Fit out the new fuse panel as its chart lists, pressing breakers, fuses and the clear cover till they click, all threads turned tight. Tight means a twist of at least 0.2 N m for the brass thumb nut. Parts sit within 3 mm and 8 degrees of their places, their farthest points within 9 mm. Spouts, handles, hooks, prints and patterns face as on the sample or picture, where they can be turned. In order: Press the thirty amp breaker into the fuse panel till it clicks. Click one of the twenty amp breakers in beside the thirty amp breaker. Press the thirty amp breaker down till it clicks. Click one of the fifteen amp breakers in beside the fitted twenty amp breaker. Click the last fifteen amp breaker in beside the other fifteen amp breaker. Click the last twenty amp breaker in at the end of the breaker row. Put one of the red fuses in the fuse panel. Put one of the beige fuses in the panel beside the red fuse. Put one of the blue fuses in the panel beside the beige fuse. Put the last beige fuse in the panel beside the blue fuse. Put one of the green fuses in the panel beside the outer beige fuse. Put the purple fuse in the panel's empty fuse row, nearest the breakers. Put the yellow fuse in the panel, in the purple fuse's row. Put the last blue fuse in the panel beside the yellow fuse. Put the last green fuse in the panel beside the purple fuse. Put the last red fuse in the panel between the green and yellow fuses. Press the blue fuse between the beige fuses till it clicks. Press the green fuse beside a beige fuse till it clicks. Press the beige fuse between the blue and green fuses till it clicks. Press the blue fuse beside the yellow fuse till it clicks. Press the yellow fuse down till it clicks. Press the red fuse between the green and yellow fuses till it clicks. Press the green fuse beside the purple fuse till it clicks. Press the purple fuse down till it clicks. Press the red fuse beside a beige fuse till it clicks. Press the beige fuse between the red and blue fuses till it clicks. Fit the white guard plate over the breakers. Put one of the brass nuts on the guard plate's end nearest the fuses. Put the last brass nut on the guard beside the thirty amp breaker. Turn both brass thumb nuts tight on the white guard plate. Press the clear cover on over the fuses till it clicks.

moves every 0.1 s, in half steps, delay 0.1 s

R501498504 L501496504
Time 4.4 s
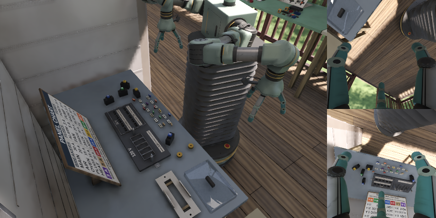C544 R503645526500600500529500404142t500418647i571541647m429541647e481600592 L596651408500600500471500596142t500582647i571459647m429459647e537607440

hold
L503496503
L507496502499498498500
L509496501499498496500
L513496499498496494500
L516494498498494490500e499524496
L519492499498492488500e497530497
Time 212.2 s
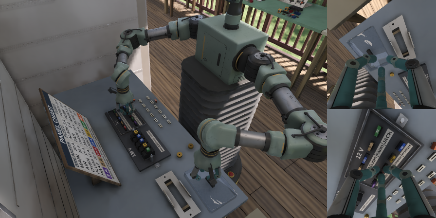C544 R448711462500600500585500553011t500487647i511506647m488507647e455639531 L537686355500600500415500447027t500522647i519489647m481489647e607625346

R453498473t500505500i495497500m504497500
R479502489t500505500i495497500m504497500
R493508498t500502499i498499499m502499499
R499520503t500505497i494496496m506497497
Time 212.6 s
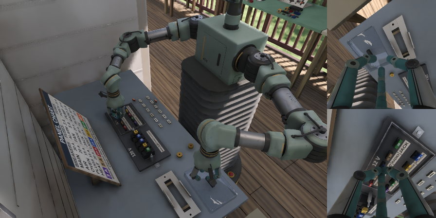C544 R438711456500600500585499553000t500492647i507504648m492504647e455639523 L536686354500600500415500447027t500522647i519489647m481489647e607625346

R501530504t500506497i493496496m506496497
R502534506
R505538509
R505534507
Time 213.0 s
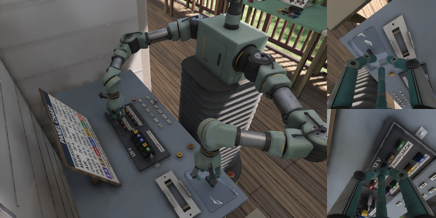C544 R438714456500600500585500553000t500493647i506503647m493504647e456641523 L537686355499600500415499447027t500522647i519489647m481489647e607625346

R505534507t500505498i495498498
Rm505498498
hold
Rt500505497
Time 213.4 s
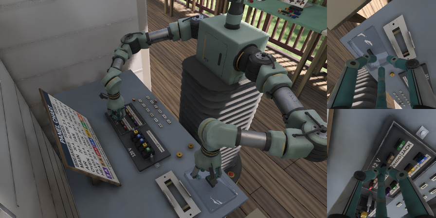C544 R438714456499600499585501553000t500492647i506503646m494503646e456641523 L537686355499600500415499447027t500522647i519489647m481489647e607625346

hold
R503530507i495499498m504498498
R500516506
R499502503t500504498
R497488503
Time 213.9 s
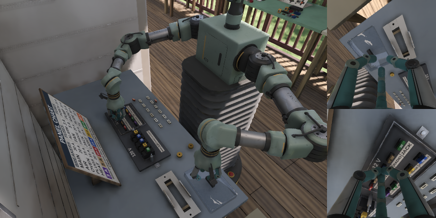C544 R438714456500600500585500553000t500493647i506503646m493503646e456641523 L537686355499600500415500447027t500522647i519489647m481489647e606625346

R497476508
R482476532
R468478561i495498498
R453488584
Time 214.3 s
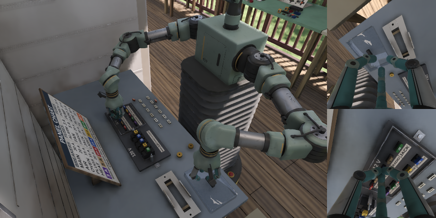C544 R436712458500600500585500553000t500493647i506504646m493504646e455639524 L536686354500600500415500447027t500522647i519489647m481489647e607625346

R450496588
R461504566
R478512538
R494524517
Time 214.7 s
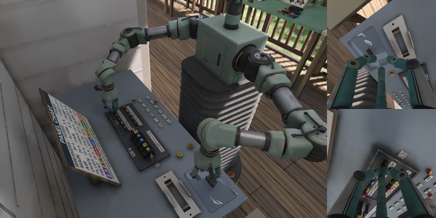C544 R429712470500600500585500553000t500493647i506504647m493504646e455638534 L537686355499600500415500447027t500522647i519489647m481489647e607625346

R502532510500502500500
R507536508
R508542510
Rt500504498
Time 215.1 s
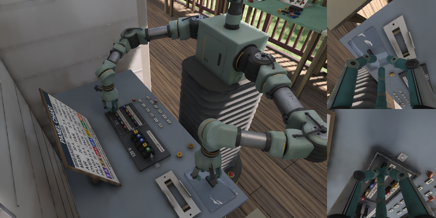C544 R429714471500600500585501553000t500492647i505503645m493503646e455639535 L537686354499600500415499447027t500522647i519489647m481489647e607625346

R504532509i497500499m504499499
Rt500504498
Rm503499499
Ri497500500
Rt500503498i498500500
R501522508
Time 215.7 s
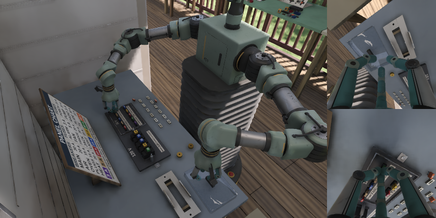C544 R429715471500600499585501553000t500492647i505503644m493502644e455640535 L537686355499600500415499447027t500522647i519489647m481489647e606625346

R498506505m503499500
R497492503
R497480503
R508476488
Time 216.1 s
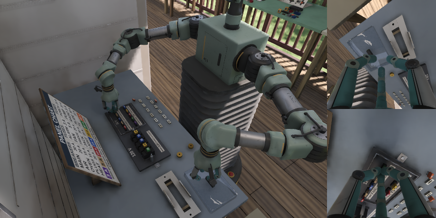C544 R428714471500600500585500553000t500492646i506504645m492503646e455640535 L536686354500600500415500447027t500522647i519489647m481489647e606625346

R529480459
R538492447
R531504458
R518518480
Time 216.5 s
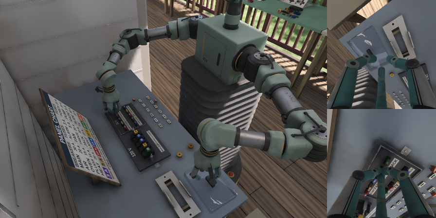C544 R432712465500600500585500553000t500492646i506504646m493503646e455638531 L537686355500600500415500447027t500522647i519489647m481489647e607625346

R509532496
R506522504t500504498
R502496506i497499499
R507482519
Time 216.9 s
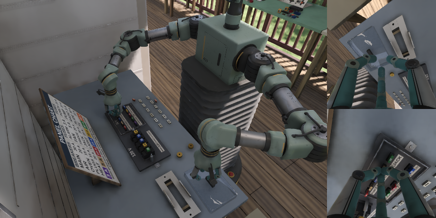C544 R433714463500600500585500553000t500492646i506503645m493503645e455640529 L537686355499600500415499447027t500522647i519489647m481489647e607625346

R522480547
R537482576
R551490594
R545498585
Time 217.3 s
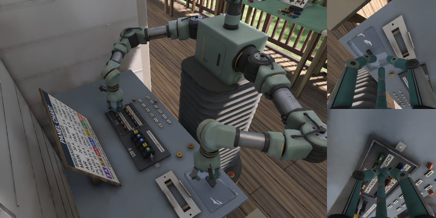C544 R437712470500600500585500553000t500492646i506504646m493503646e455638536 L536686354500600500415500447027t500522647i519489647m481489647e607625346

R530506555m504498498
R516518526
R508532510
R506522504
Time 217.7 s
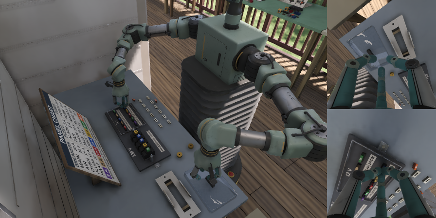C544 R441714479500600500585500553000t500492646i506504646m493503646e456639546 L537686355499600500415500447027t500522647i519489647m481489647e607625346

R502496506
R510480488m503499499
R525480458
R533486445
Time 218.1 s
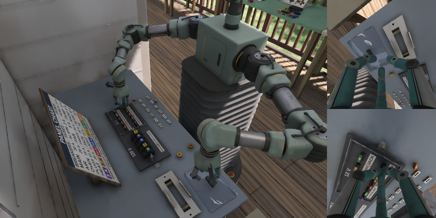C544 R442713478500600500585500553000t500492646i506504646m493503646e456639547 L537686355500600500415500447027t500522647i519489647m481489647e607625346

R527500458
R518514480
R512530498
R506522504
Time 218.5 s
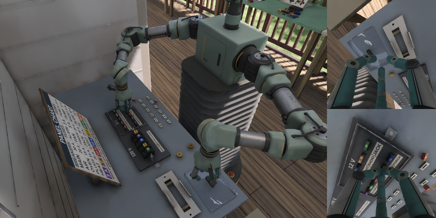C544 R446714472500600500585500553000t500492646i506504646m493503646e455640540 L537686354500600500415500447027t500522647i519489647m481489647e607625346

R501496504t500504499
R508480486
R525480458
R533486447t500504498
